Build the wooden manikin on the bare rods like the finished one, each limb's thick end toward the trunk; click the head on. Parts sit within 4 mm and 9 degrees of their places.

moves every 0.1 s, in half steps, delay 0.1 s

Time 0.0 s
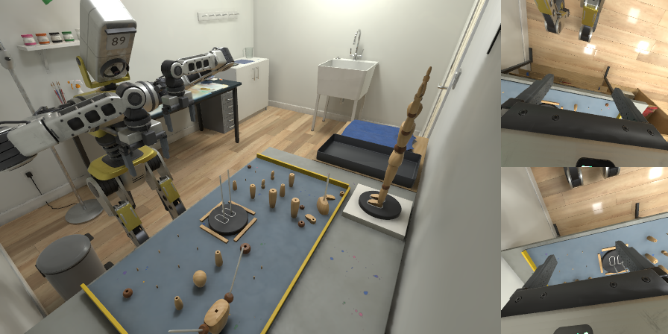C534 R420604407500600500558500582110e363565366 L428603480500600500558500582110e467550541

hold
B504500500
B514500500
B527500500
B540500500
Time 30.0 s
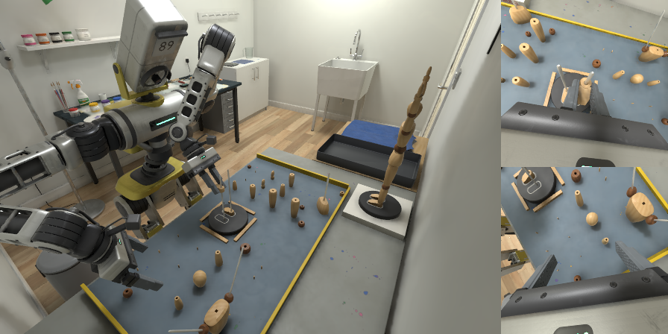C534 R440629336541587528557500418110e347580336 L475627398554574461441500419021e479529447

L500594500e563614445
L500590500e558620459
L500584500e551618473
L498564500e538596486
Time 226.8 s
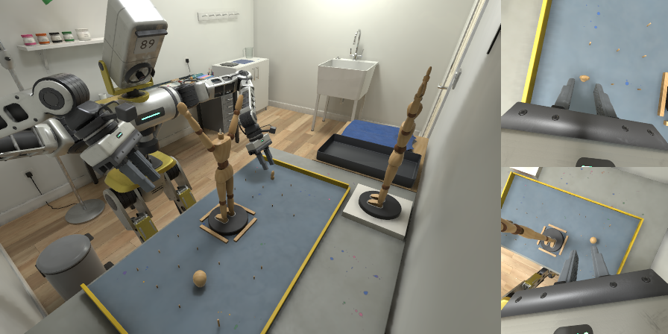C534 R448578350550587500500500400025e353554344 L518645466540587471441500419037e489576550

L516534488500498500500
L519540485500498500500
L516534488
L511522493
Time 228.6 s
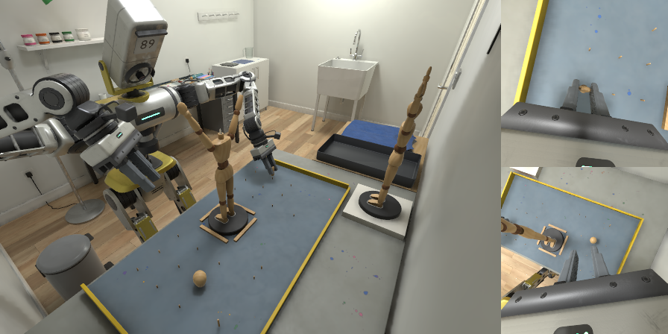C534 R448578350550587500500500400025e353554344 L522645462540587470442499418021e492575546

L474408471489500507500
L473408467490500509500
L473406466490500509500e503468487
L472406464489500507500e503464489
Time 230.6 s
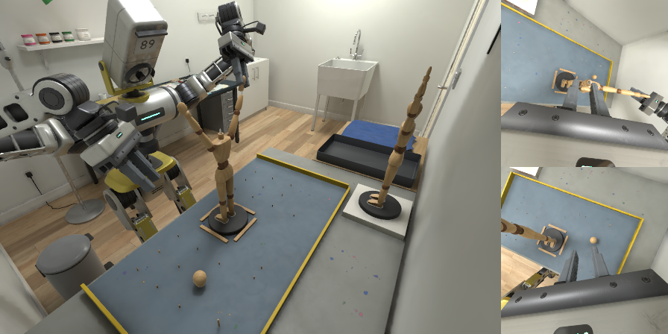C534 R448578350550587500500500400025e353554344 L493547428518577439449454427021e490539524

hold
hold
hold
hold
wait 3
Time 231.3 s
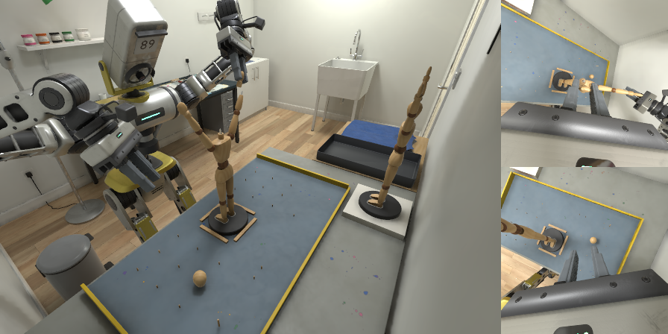C534 R448578350550587500500500400025e353554344 L493546427517577438449453428021e490539524

L502500500
L505500497
L507502494
L509502494
L509502494
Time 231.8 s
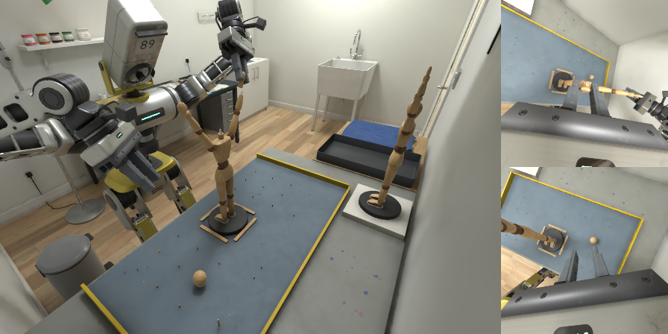C534 R448578350550587500500500400025e353554344 L494546426517577438449453428021e490539523

L509502494
L506502492
L504504493
L502506493
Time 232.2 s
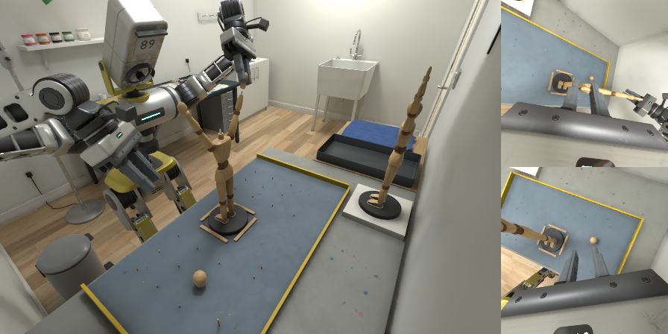C534 R448578350550587500500500400025e353554344 L496547425517577438449453428021e490539522

L501508496
L497510497
L497510497
L497510497
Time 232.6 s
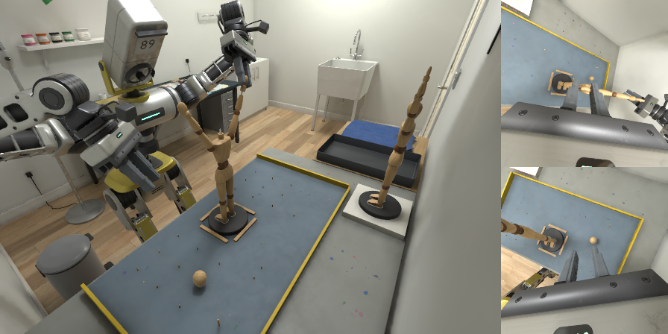C534 R448578350550587500500500400025e353554344 L495548424517577438449453428021e491540521

L499510496
L500508498e499496502
L498506499
hold
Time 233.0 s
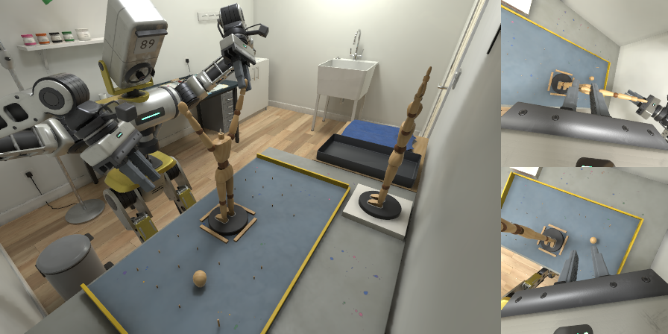C534 R448578350550587500500500400025e353554344 L495550423517577438449453428021e491539522

L500500500
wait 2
L500500500500500500510
L500500500500500500508
hold
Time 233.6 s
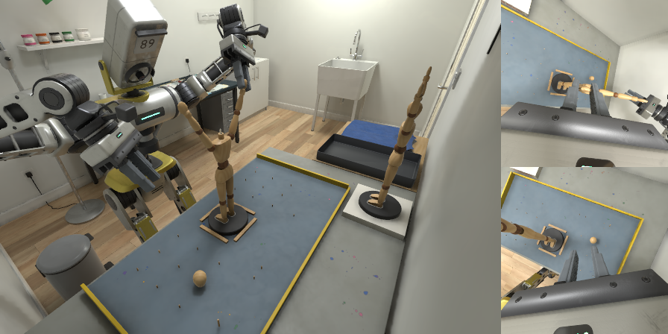C534 R448578350550587500500500400025e353554344 L495550423517577438449453428031e491539522

hold
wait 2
R504518499500500500525 L499488511
R507542496 L495474522
R511568493500502500500 L491460531
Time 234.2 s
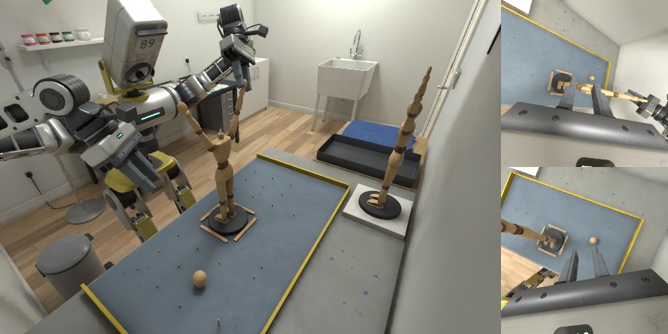C534 R449581350550587500500500400046e353555344 L495549425517577438449453428029e490539523

R512588491500504500500 L488454536
R514600490500504500500 L491460531
R516606490500504500500e504524493 L493472522
R518608489500504500500e511522493 L497488511
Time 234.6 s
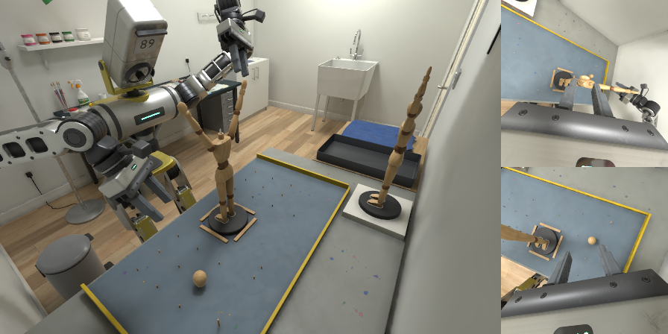C534 R452601348550587498497500400050e353561342 L492540432517577438449453428029e488537526

R518606491500506498500e517524492
R518606489e518524491
R516606490500504500500
R516600490500504500500
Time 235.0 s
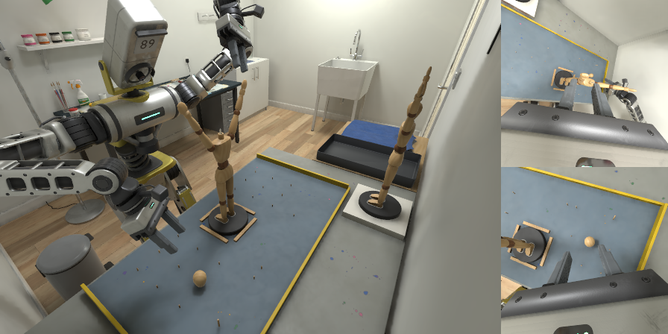C534 R455622346550586497494500400050e356565341 L492539432517577438449453428029e488537526

R515588492500504500500
R511566493
R505544495500502500500
R501520498
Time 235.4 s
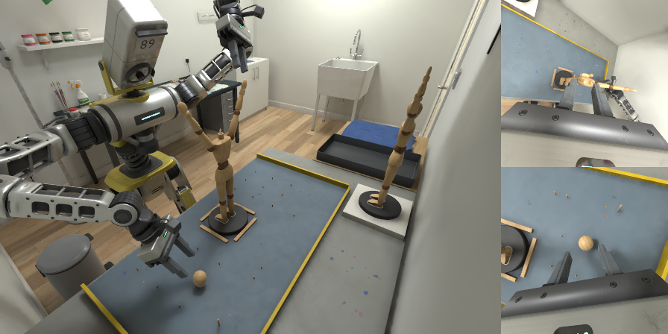C534 R459642344550587496491500400050e364571339 L492539432517577438449453428029e488537526

hold
R502500500
hold
R500500500
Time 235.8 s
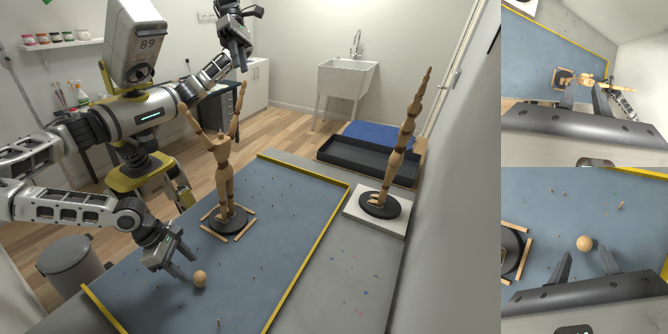C534 R459644344550587496491500400050e364572339 L492539432517577438449453428029e488537526

hold
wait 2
R508510498
R516524498e525498500
R522538499e535506500
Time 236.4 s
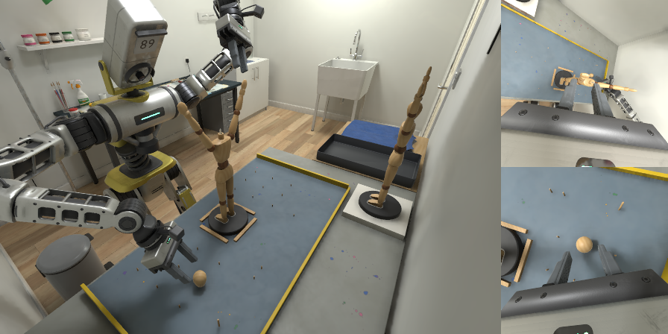C534 R460646343549587496491500400050e367572339 L492539432517577438449453428029e488537526

R524540498e535516500
R520536499e531514501
R514526499
R508512498
